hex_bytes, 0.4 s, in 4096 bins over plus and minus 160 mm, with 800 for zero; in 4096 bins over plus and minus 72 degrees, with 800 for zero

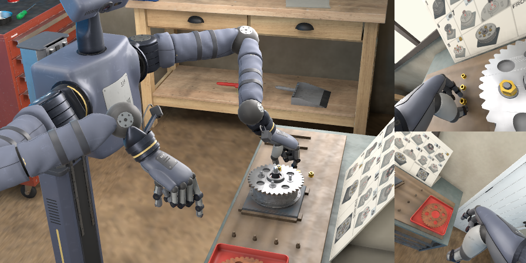R -66 724 1004, 0 100 0, 91 0 -42, 56, tips 15 -1 125, 15 95 126, 6 44 74, -10 40 65, -22 39 59. L 230 937 1472, 0 100 0, -99 0 -16, 11, tips 15 -29 125, 15 -65 125, 7 -44 74, -10 -40 66, -22 -39 60. Base. Camera 1826, -2 48 88, 100 4 0

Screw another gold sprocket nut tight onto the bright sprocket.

8008008008008008006A0800800800800800800800800800800800800800800800800800800800800800FFF7FC7977FE81587280C800800800800800800800800800800800800
